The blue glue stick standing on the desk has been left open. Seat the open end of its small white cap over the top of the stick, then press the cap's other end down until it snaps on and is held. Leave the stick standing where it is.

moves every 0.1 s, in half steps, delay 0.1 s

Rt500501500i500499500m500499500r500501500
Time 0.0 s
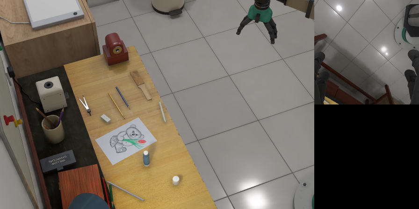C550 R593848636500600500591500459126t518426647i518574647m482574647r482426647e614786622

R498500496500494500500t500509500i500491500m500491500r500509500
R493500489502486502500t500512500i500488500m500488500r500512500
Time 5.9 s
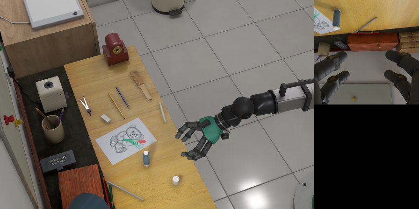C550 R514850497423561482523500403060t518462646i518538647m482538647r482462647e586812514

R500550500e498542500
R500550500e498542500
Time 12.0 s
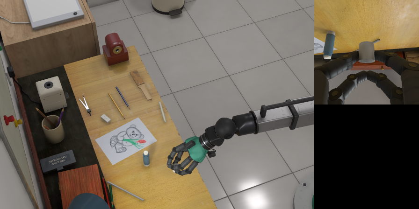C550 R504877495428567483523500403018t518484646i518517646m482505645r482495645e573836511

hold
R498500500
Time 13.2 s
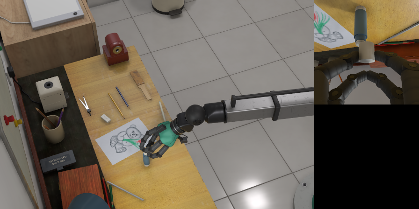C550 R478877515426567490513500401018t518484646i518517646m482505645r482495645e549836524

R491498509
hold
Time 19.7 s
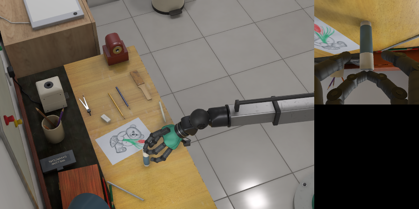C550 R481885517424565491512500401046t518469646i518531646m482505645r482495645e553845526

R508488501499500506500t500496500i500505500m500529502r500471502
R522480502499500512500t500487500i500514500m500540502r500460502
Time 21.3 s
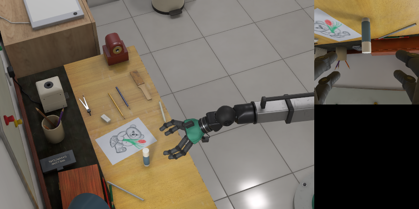C550 R498875519414550489512500401092t518446646i518554647m482554646r482446646e576844529

hold
hold
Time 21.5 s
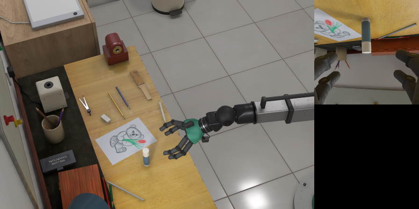C550 R499875519414550489512500401092t518446646i518554647m482554646r482446646e576844529

hold
hold
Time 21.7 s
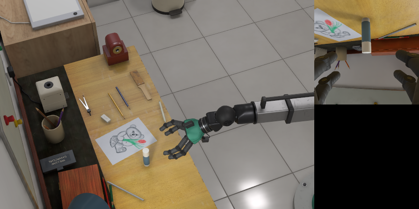C550 R499875519414550489512500401092t518446646i518554647m482554646r482446646e576844529

done
